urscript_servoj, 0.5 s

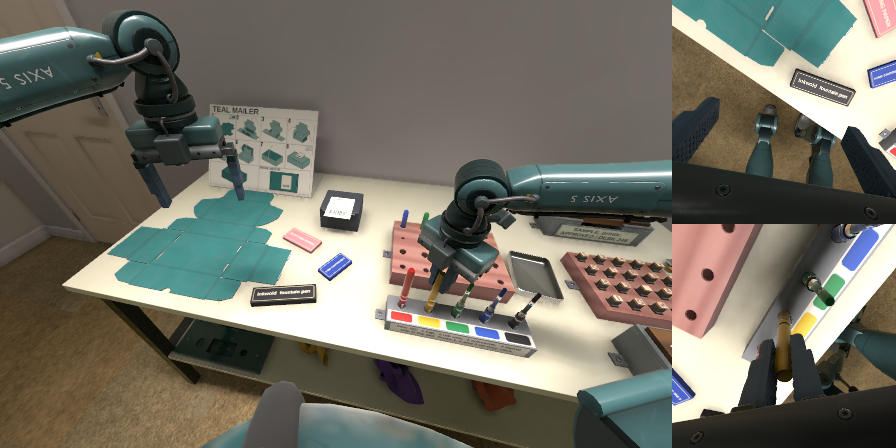R joints 111 65 -118 126 -88 79 -54, 363 -263 128, 0 -1 -100, -93 -38 0, 13. L joints 108 30 -92 83 -75 99 -126, 506 139 281, 0 0 -100, 0 -100 0, 110. Torso joints 335. Base. Camera 113 -16 514, 76 -14 -64, -19 -98 0
servoj([1.9434, 1.1291, -2.0508, 2.1905, -1.5300, 1.3712, -0.9392]) # right
rq_move(224) # right
servoj([1.8847, 0.5202, -1.5997, 1.4414, -1.3162, 1.7303, -2.2035]) # left
rq_move(0) # left
set_torso([0.335])
set_base([0.000, 0.000, 0.0000])

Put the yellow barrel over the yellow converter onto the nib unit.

servoj([1.9404, 1.1256, -2.0518, 2.1919, -1.5380, 1.3702, 0.1006]) # right
rq_move(255) # right
servoj([1.8839, 0.5196, -1.6000, 1.4395, -1.3164, 1.7302, -2.2047]) # left
set_base([0.000, 0.000, -0.0003])
